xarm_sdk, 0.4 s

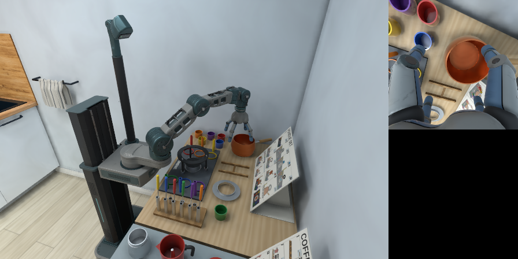R 580 371 998, 2 1 -100, 91 -42 1, 160, tips 0 -91 157, 91 0 157, 0 92 157, -92 0 157. Base. Camera 656 -794 1671, -26 83 -49, 95 30 0
arm.set_servo_cartesian([579.7, 371.3, 997.9, 179.5, -1.1, 65.3])
arm.set_gripper_position(850)
arm.move_thumb(0.0, -91.3, 157.1)
arm.move_index(91.3, 0.0, 157.1)
arm.move_middle(0.0, 91.7, 157.2)
arm.move_ring(-91.6, 0.0, 157.5)
base.move(0.0, 0.0, 0.0)

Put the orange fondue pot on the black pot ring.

arm.set_servo_cartesian([613.8, 401.4, 987.6, 179.2, -1.5, 66.0])
arm.move_index(91.2, 0.0, 157.2)
arm.move_middle(0.0, 91.6, 157.3)
arm.move_ring(-91.5, 0.0, 157.5)
